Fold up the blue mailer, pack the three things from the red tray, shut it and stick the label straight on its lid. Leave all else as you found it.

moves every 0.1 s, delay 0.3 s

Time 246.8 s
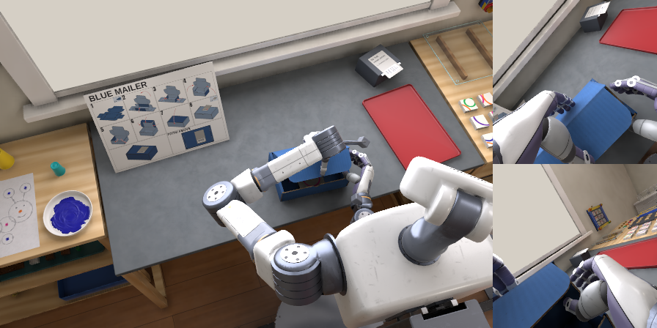C563 R581807408448525582577473557037t516522624i522575625m504572625r488570621l473573610e662800325 L558797403501598480503480402092t515507624i521399625m504400625r487399622l473400605e486767353

Ri500499500r499501500 Lt499499501i500503501
R501499500
R501499498
R505502490
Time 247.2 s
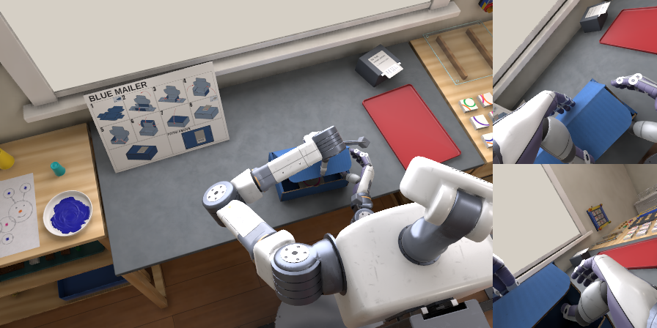C563 R581807408448525582577473557047t515515624i521578625m504577625r488578621l472581610e662800325 L558797403501598480503480402092t515507624i521399625m504400625r487399622l473400605e486767353

R509504480 Lt500497501m500501500r500506500l500504502
R515504477499500500500 Lt500493501i500504501m500502500
R519503480496500500500
R527499493491500498500e527488494 Lt500495501
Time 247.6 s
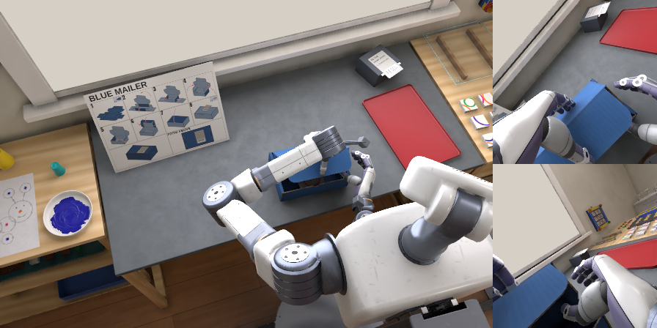C563 R583808405448525582577473557047t515515624i521578625m504577625r487578621l472581610e663800323 L558797403501598480503480402092t515507625i521399625m504400625r487399622l473400605e486767353

R533494505487500497500e531485501 Lt500498501i500505501
R531492510488500497500e528485504 Li500506501m500501500
R523494508490500497500e521488504
R513496504
